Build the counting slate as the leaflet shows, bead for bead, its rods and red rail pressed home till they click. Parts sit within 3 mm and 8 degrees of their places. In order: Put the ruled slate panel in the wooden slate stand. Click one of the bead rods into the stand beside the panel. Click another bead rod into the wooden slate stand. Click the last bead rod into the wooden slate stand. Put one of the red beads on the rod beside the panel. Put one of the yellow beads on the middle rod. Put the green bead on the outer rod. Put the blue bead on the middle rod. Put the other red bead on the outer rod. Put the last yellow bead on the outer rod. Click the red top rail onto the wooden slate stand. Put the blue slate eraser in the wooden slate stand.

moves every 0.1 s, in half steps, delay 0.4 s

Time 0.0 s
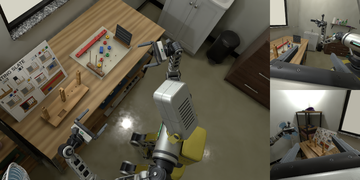C562 R558755429405507469468477592110e626821440 L506780348559507580580504441110e520815264

hold
L502488509
L508468522
L514444540
L520424553
L522412560
L521408564
L522410562
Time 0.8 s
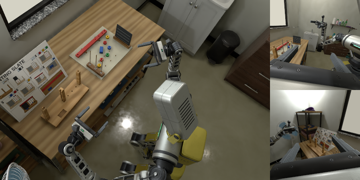C562 R558755429405507469468477592110e626821440 L507775351559507580580504440110e518813265

L520414559
L518428551
L513446537
L508468520
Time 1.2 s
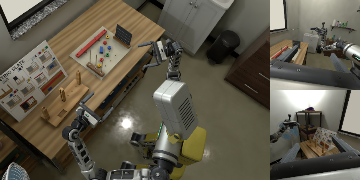C562 R558755429405507469468477592110e626821440 L511757363559507580580504440110e513803276

hold
L500498502
hold
hold
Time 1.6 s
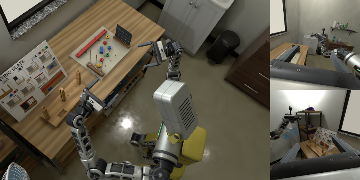C562 R558755429405507469468477592110e626821440 L515743373559507580580504440110e510791286

B501500497
B504500489
B509500479
B514500468
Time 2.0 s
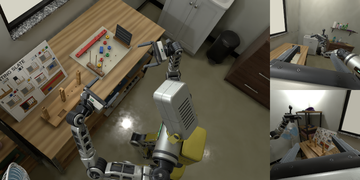C562 R558755429405507469468477592110e626821440 L515742374559507580580504441110e510790287

R500500502 B518499457
B522499448
L502500502 B525499440
R500502500 B528498433
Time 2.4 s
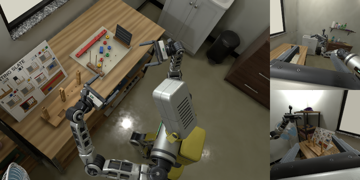C562 R560755432404507473472477593110e628821440 L515742378562507578578505437110e507790291

R502502500 B530498427
L502500502 B532498423
B533498420
B534497419
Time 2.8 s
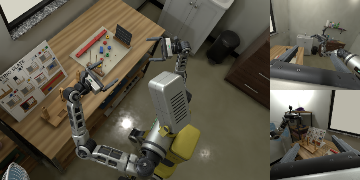C562 R569755443401507488487477597110e637821440 L516742397574507567567504426110e495790310

B534497419
B533497421
B531498424
B529498429
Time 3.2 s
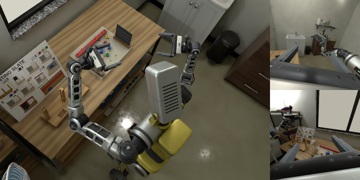C562 R585755455401507511510477597110e650821438 L523742423587507548548504412110e483790343

B527498435
B524499443
B520499452
R498498500 B516499461
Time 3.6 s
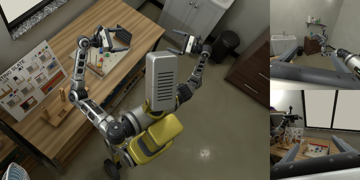C562 R604755465406507534532477592110e663821432 L536742448596507527526504404110e478790379

B512500471
B507500482
L496500497 B503500492
R498500500
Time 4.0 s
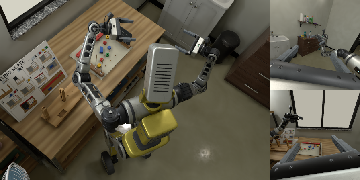C562 R618755468413507549546477586110e671821426 L548742462599507511510504401110e480790405

R498500500
hold
hold
hold
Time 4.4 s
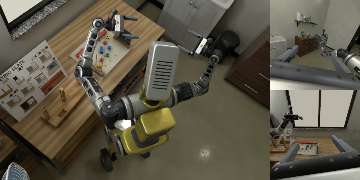C562 R622755469415507553550477584110e674821424 L552742466600507506506505400110e482790415

B500500502
B500500509
B500500519
L498500500 B500500530
R498500502 B500500540
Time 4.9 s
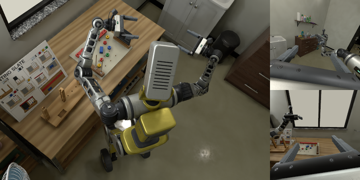C562 R621755469415507552550477584110e674821424 L552742466600507506506504400110e482790414

B500500549
R498500500 L498500500 B500500557
B500500564
R498500500 B500500570
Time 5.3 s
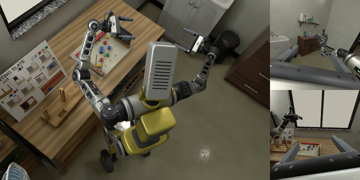C562 R614755471412507547544477587110e671821428 L545742464599507513513504401110e479790409

B500500575
B500500578
B500500581
B500500582
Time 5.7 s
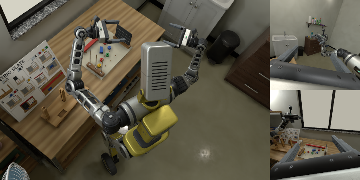C562 R594755476405507531529477593110e658821443 L527742457595507530530504405110e472790393

B500500582
B500500580
B500500577
B500500573
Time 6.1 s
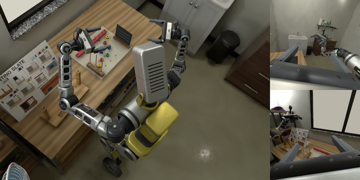C562 R566755477401507508506477597110e637821459 L505742442586507551551504414110e467790368

B500500568
B500500561
B500500553
B500500544
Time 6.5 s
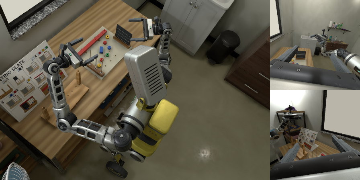C562 R539755471401507484483477596110e612821471 L488742424571507570570504428110e468790342

R502500500 B500500535
B500500525
B500500515
R502500502 L502500502
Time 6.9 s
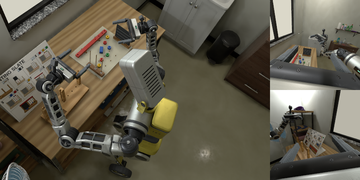C562 R520755463406507468467477592110e591821476 L478742407558507581581504442110e474790322

hold
hold
hold
hold
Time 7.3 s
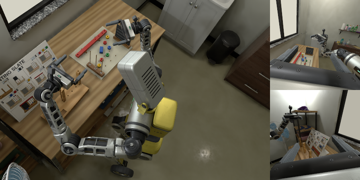C562 R514755459408507461461477589110e581821476 L475742401553507585585504447110e477790314

R506510511499506496460
R513520527496512489460
R518532541493518482460
R522540550492522478466
R525544554493526476500
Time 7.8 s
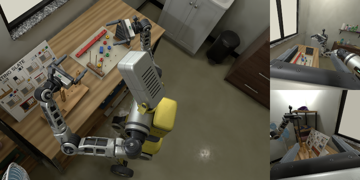C562 R514755460408507462461477589110e581821476 L476742401553507585585504447110e477790314

R527546557493526474500
R529548557491526474500
R529548557491528474500
R529546557493528476500
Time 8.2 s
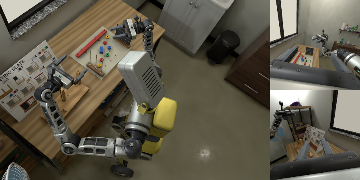C562 R517761467405516472470485594036e585822475 L476742401553507585585504447110e477790314

R529546555493526476500e538492496
R529546555491526474500e550488496
R531546556491526474500e554482497
R531546556493526474500e552480495
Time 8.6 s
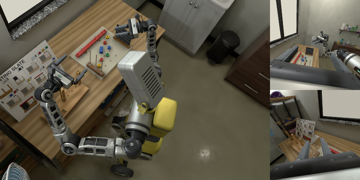C562 R523771479406533490487495599036e591822474 L476742401553507585585504447110e477790314

R531546556493526474500e552478495
R531546556493528476500e548476494
R533546556493528476500
R534544554493526476500e527478499
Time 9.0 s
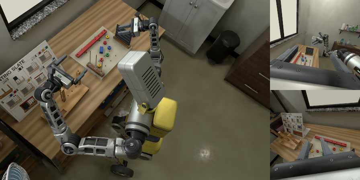C562 R530781491413549504506502600036e600820473 L476742401553507585585505447110e477790314

R534544554491526474500e535470501
R534546554491526474500e530470502
R534546554493528476500
R534544552493526476500
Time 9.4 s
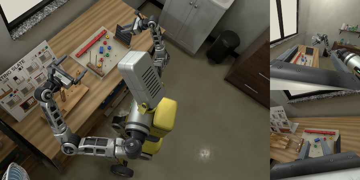C562 R537791503426565517526504596036e609816472 L476742401553507585585504447110e477790314

R532544550493526476500
R518548543494520480500
R503548533497512487500
R496534520
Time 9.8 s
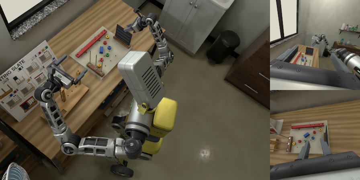C562 R544800515443578526545504589036e615810472 L476742401553507585585504447110e477790314

R494518509
hold
R498502500
hold
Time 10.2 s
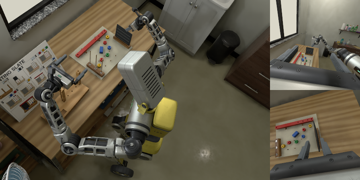C562 R548810524459586529558500582036e615807474 L476742401553507585585504447110e477790314

R500500500500502500500
hold
R500500500500500500500
hold
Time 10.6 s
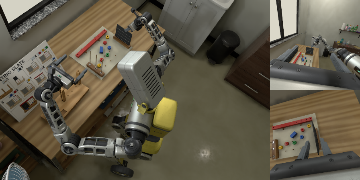C562 R547813525459587529558500581036e616808473 L476742401553507585585504447110e477790314

hold
R490524508
R478546516
R476552517
R480544516
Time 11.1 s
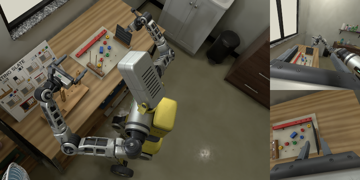C562 R547813525460587529558500581036e616808473 L476742401553507585585504447110e477790314

R488526508
hold
hold
R500498500500500500464
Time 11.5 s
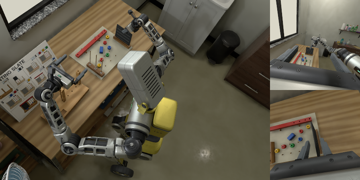C562 R543821528460587529558500581036e615808473 L476742401553507585585504447110e477790314

hold
hold
hold
R500500500
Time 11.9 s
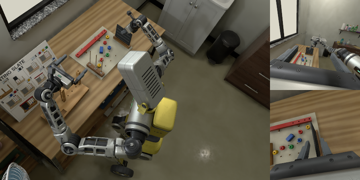C562 R542823529460587529558500581036e615809473 L476742401553507585585505447110e477790314

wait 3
Re484522497
Re470538496
Re464540495
R500500500e464538495
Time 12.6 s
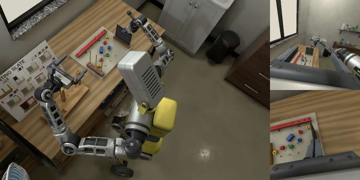C562 R542823529460587529558500581004e615809473 L476742401553507585585504447110e477790314

Re462536494
Re460534494
Re457530493
Re457530493
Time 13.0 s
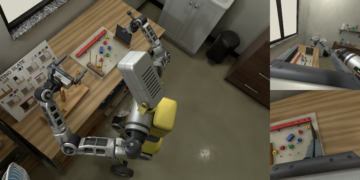C562 R542823529460587529558500581004e610815473 L476742401553507585585504447110e477790314

R500484500 L499502494498498500500
R500452500e499472522 L496506479494492499500
R494420499502500502500e517440538 L492510460488484499500
R477408495503498505500e507434542 L488516442484476499500
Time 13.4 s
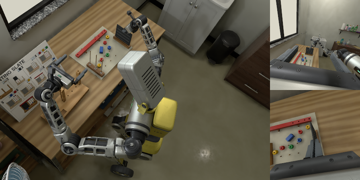C562 R542823529460587529558500581004e601822471 L476742401553507585585504447110e477790314

R449428491505496507500 L487518434480472498500
R417468487508496512500 L486520430480470498500
R395502482509494514500 L485520427478470497500
R386512480509492516500 L485522427478470497500
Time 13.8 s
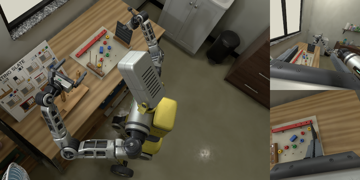C562 R541812529459586529558500581004e600817475 L475744395546512588589501454110e477790309

R386508476511492517500 L485520427478472497500
R388502470511490517500 L485520425478472497500
R389490462507486514500 L485520423478470497500
R396474452506480511500 L487520424478470497500
